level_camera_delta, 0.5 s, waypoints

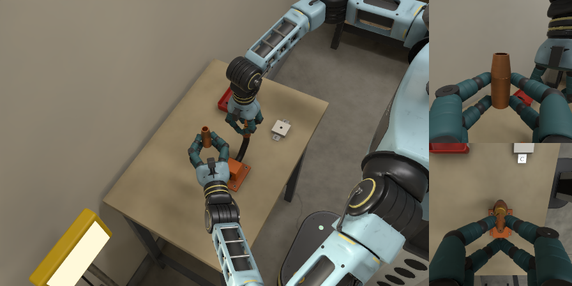R 32 922 642, 0 100 0, 86 0 -51, 6, tips 18 -11 130, 19 11 130, -19 5 128, -19 -5 128. L -70 857 553, -16 0 99, 99 0 16, 19, tips 18 18 130, 19 -17 130, -19 -18 130, -19 18 130. Base. Camera 1904, -5 84 54, 100 6 0

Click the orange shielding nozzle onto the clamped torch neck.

R492500520500646500494t500521489i500467479m500475482r500525483 L500500500500500500485t500474488i501540473m501540472r501459472 B501500500
